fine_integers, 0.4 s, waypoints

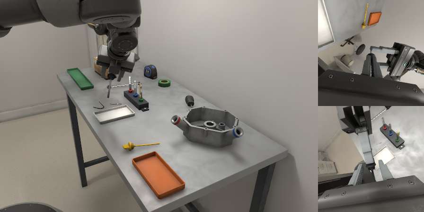R 466 -144 183, 1 62 -78, 89 -36 -28, 44. L 476 -123 187, -45 -82 -36, 9 -44 89, 4. Camera 181 -959 499, 45 77 -45, 87 -50 1
46621,-14405,18270,-21649,-13132,-4725,4374,47642,-12337,18679,19668,-2018,-5291,430

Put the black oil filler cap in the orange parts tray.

46635,-14409,18247,-21651,-13131,-4721,20,47650,-12324,18676,19667,-2016,-5291,33
